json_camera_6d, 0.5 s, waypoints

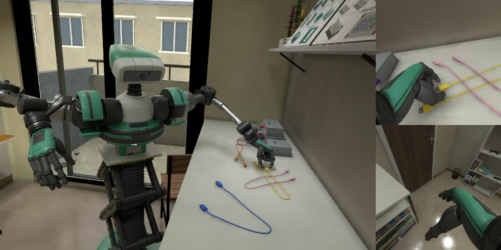R -346 132 718, 41 84 36, 20 31 -93, 96, tips 15 -12 123, 21 106 124, 4 106 125, -13 107 122, -28 104 102. L 397 207 1269, -1 99 -16, -99 -2 -12, 15, tips 15 -26 124, 15 -69 125, 6 -43 74, -10 -40 66, -21 -39 60. Base. Camera 568, 5 -96 -29
{"right": {"position": [-0.346, 0.132, 0.718], "rotation": [0.890, -0.454, 0.045, 0.203, 0.306, -0.930], "gripper": 0.096, "thumb": [0.015, -0.012, 0.123], "index": [0.021, 0.106, 0.124], "middle": [0.004, 0.106, 0.125], "ring": [-0.013, 0.107, 0.122], "little": [-0.028, 0.104, 0.102]}, "left": {"position": [0.397, 0.207, 1.269], "rotation": [0.118, -0.162, -0.980, -0.993, -0.024, -0.116], "gripper": 0.015, "thumb": [0.015, -0.026, 0.124], "index": [0.015, -0.069, 0.125], "middle": [0.006, -0.043, 0.074], "ring": [-0.010, -0.040, 0.066], "little": [-0.021, -0.039, 0.060]}, "base": [0.000, 0.000, 0.000]}

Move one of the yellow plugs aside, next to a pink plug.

{"right": {"position": [-0.347, 0.132, 0.718], "rotation": [0.890, -0.455, 0.045, 0.203, 0.306, -0.930], "gripper": 0.096, "thumb": [0.015, -0.012, 0.123], "index": [0.021, 0.106, 0.124], "middle": [0.004, 0.106, 0.125], "ring": [-0.013, 0.107, 0.122], "little": [-0.028, 0.104, 0.102]}, "left": {"position": [0.397, 0.218, 1.267], "rotation": [0.122, -0.156, -0.980, -0.993, -0.015, -0.121], "gripper": 0.015, "thumb": [0.014, -0.026, 0.125], "index": [0.015, -0.068, 0.125], "middle": [0.006, -0.043, 0.074], "ring": [-0.010, -0.040, 0.066], "little": [-0.021, -0.039, 0.060]}, "base": [0.000, 0.000, 0.000]}
